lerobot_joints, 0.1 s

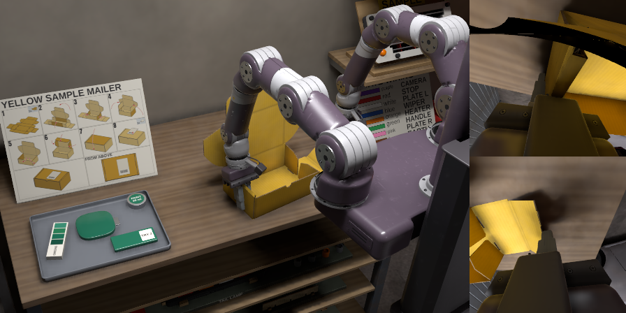R joints 3 39 49 71 -1 21 -1, 447 -211 918, -1 -1 -100, 0 -100 1, 0. L joints -1 75 1 89 0 32 1, 421 180 873, -28 0 -96, -1 -100 0, 14. Torso joints 868. Base. Camera -667 990 2050, 65 -46 -60, -56 -83 3
{"right_j1.pos": 2.9, "right_j2.pos": 39.3, "right_j3.pos": 49.3, "right_j4.pos": 70.7, "right_j5.pos": -1.3, "right_j6.pos": 21.1, "right_j7.pos": -1.4, "right_grip.pos": 0, "left_j1.pos": -1.2, "left_j2.pos": 74.7, "left_j3.pos": 1.0, "left_j4.pos": 88.6, "left_j5.pos": 0.2, "left_j6.pos": 31.8, "left_j7.pos": 0.6, "left_grip.pos": 14, "t1.pos": 867.9, "forward.pos": 0.0, "left.pos": 0.0, "turn_left.pos": 0.0}

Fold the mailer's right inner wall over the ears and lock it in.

{"right_j1.pos": -0.1, "right_j2.pos": 36.9, "right_j3.pos": 49.0, "right_j4.pos": 72.3, "right_j5.pos": 0.5, "right_j6.pos": 22.2, "right_j7.pos": -0.3, "right_grip.pos": 0, "left_j1.pos": -1.6, "left_j2.pos": 76.2, "left_j3.pos": 0.5, "left_j4.pos": 86.9, "left_j5.pos": 0.1, "left_j6.pos": 34.4, "left_j7.pos": 0.8, "left_grip.pos": 11, "t1.pos": 867.2, "forward.pos": 0.0, "left.pos": 0.1, "turn_left.pos": 0.0}
